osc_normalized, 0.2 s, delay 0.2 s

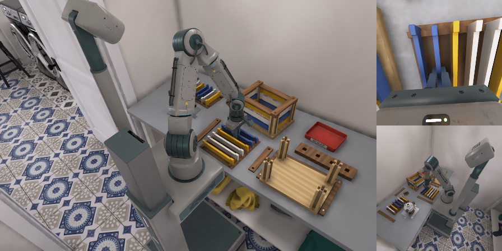R 389 -27 26, 0 0 -100, -100 4 0, 9. Base. Camera -329 -557 975, 45 57 -69, 70 -71 -13

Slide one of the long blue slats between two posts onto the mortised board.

[-0.022, -0.067, 0.226, 0.000, 0.000, 0.000, 1.00, 0.000, 0.000, 0.000]
